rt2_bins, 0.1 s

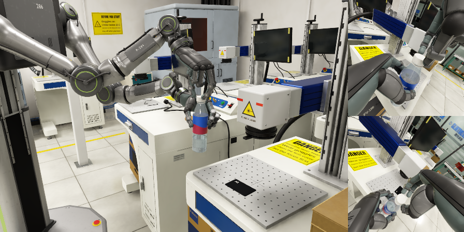R 790 -37 1045, 1 0 -100, 89 -45 1, 27, tips 11 31 147, 28 76 149, 6 75 148, -12 52 67, -26 50 60. L 791 -32 935, 15 -81 -56, -98 -18 -1, 45, tips 22 -21 148, 27 -83 149, 7 -85 148, -12 -51 67, -26 -50 61. Camera 907 -909 1236, -23 93 -29, 97 23 -3

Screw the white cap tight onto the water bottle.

0 123 118 134 130 118 130 160 130 127 128 128 132 128 128 131 128 128 127 130 128 127 131 128 128 128 128 128 128 188 128 128 128 128 128 128 128 128 128 128 128 128 128 128 128
